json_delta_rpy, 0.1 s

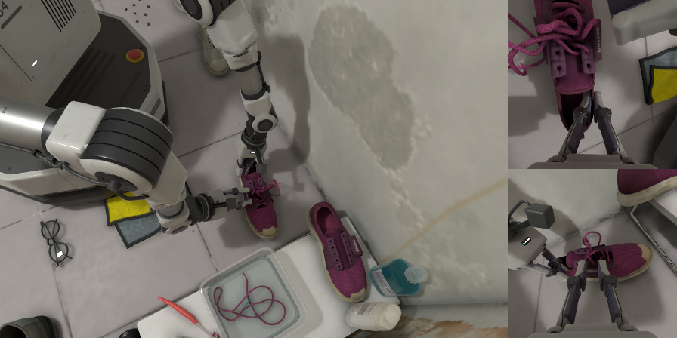R 577 -88 121, 57 61 -54, 52 -78 -33, 19. L 540 6 66, -10 -34 -93, -85 -46 26, 3. Camera 648 -360 947, -8 40 -91, 95 32 5

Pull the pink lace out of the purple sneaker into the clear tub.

{"right": {"position": {"x": 2.5, "y": 3.6, "z": -4.6}}, "left": {"grip": 0.00}}
